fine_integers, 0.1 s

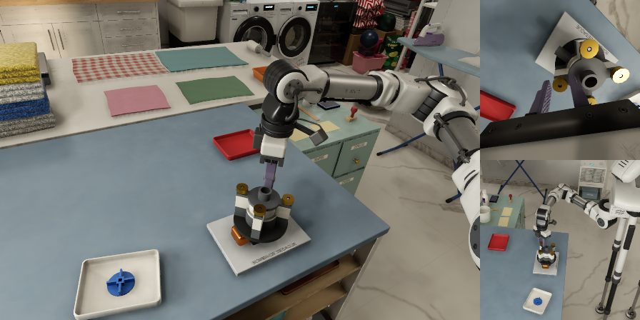R 622 148 143, -1 0 -100, -78 62 0, 33. Base. Camera 189 476 582, 70 -40 -60, -45 -89 7
62196,14788,14286,13631,-28214,7,3297,0,0,0

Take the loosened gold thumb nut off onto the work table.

62197,14784,14286,5864,-30782,-27,3296,-17,10,0
